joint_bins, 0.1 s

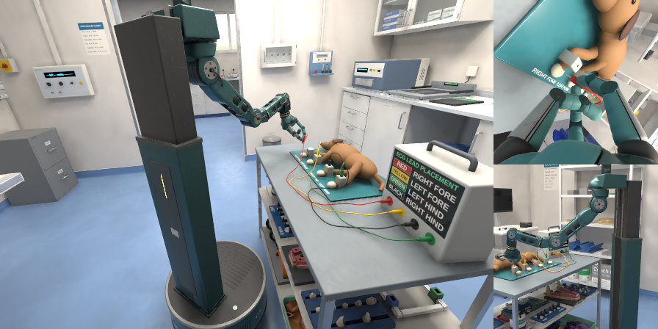R joints 7 42 66 -8 -100 97, 590 -190 109, -10 -73 -68, -30 -63 72, 18, tips 0 29 106, 9 5 153, -11 6 153. Torso joints 622. Base. Camera -553 -673 518, 72 55 -42, 59 -81 -5

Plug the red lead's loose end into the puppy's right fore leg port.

127 131 115 115 135 125 6 128 128 128 128 128 128 128 128 128 128 128 128 128
